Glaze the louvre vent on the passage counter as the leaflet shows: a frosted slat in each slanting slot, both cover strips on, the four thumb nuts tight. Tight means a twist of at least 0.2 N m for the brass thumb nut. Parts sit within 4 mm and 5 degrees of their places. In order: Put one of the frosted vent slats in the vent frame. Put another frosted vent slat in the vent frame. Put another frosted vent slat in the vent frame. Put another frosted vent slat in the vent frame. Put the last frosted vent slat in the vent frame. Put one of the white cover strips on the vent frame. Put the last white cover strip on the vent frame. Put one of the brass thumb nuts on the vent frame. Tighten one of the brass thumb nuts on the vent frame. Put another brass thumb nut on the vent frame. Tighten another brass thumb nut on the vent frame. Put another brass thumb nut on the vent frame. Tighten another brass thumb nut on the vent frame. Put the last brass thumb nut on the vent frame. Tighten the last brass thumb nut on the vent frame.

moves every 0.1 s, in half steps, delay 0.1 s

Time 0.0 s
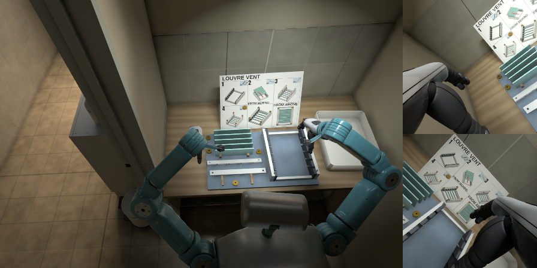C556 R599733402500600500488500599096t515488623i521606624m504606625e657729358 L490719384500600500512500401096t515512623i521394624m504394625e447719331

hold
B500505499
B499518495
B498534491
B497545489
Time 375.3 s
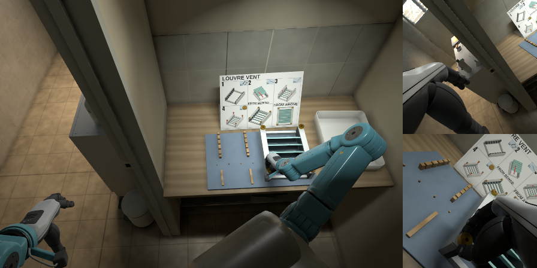C556 R569780391499600500496500600019t514529624i521563625m504563624e616674358 L419654291500600500518500402096t515512623i521394624m504394625e414667231

R502502501500612497500t500501500
R500502500498556499500t499500500i500499499
R500502500500468500500t500500499i500500499m500501499
R500500500502408501500t500499499i500501499m500502499
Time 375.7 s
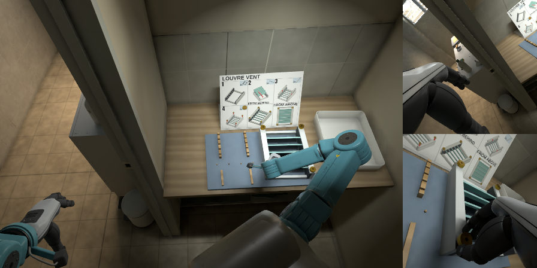C556 R570781392500600500540500592021t514527624i521563625m504563624e616687362 L419654291500600500518500402096t515512623i521394624m504394625e414667231

R498498499502390501500t500499500i500502500m500503500
R497498500500386500500t499499500i500502500
R498500499500386500500
R501500498500388500500i500500499
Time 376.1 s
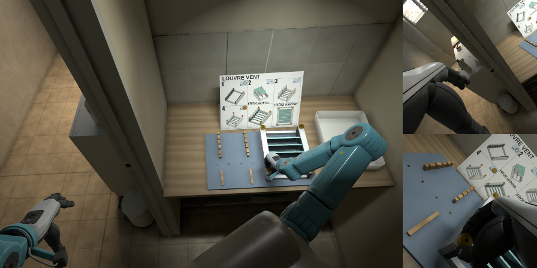C556 R569780392500600501461499592026t514525624i521566624m504566624e616672356 L419654291500600500518500402096t515512623i521394624m504394625e414667231

R501500498500390500500i500499500
R504500498498390499500t501501500i500504501m500502501
R504502498498388499500t502505500i500501501m500501501e545570478
R503500500500436500500t502509499i499498500m500499500
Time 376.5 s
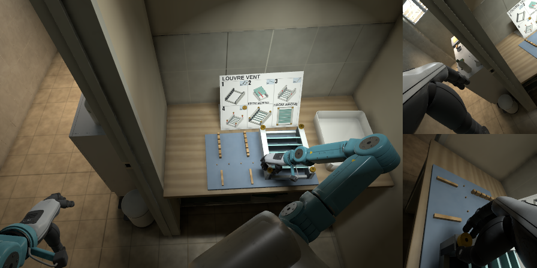C556 R570781391501600500407500536026t514526624i521568625m504567625e626681349 L419654291500600500518500402096t515512623i521394624m504394625e414667231

R499500502499524502500t502511498i499494499m500497499
R497500500500588500500t500498500i500498500m500497500
R494498501502608501500t500501500i500501501m500501501
R495498504502610501500t501506499i500498500m501500500
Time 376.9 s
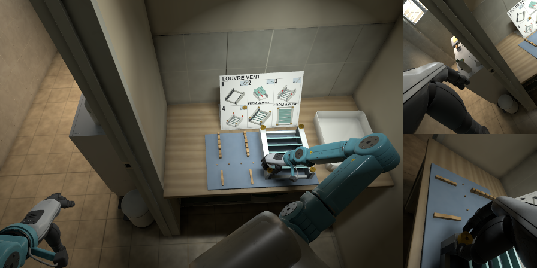C556 R570780391500600500423500564022t515528624i521565625m504564625e624676350 L419654291500600500518500402096t515512623i521394624m504394625e414667231

R499500504500612500500t502512497i500495499m500498499
R503500502500612500500t502513497i500495498m500498499
R502500501500612500500t502513497i500495499m500497500
R500502503498612499500
